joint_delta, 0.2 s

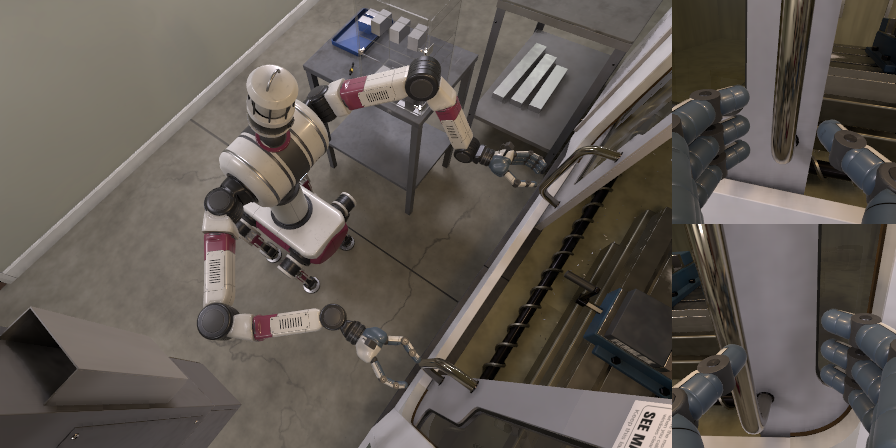R joints 99 53 96 99 3 43 -6, 836 -274 1010, 99 6 -13, 7 -100 0, 54, tips 0 -37 145, 23 35 146, 0 35 146, -23 35 146. L joints 139 27 -5 88 -18 58 90, 817 484 933, 98 18 -6, 18 -98 0, 49, tips 0 34 145, 23 -33 146, 0 -33 146, -23 -33 146. Torso joints 111. Camera 840 -355 2054, -36 25 -90, 77 63 -13

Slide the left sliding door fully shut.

R562524484546500522513501t500500500i500500500m500500500r500500500 L579523499549486515475501t500501500i500500500m500500500r500500500 T477
